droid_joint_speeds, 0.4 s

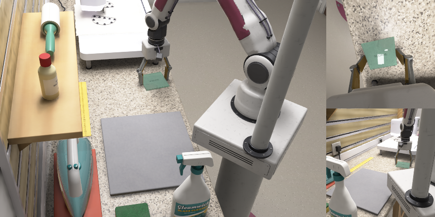R joints 8 41 116 0 23 28, 470 -63 754, 0 0 -100, 58 81 0, 99. Camera -210 1021 1719, 37 -65 -66, -84 -55 6

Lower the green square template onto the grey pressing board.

[-0.01, -0.09, 0.03, 0.00, 0.06, 0.01, 0.39]
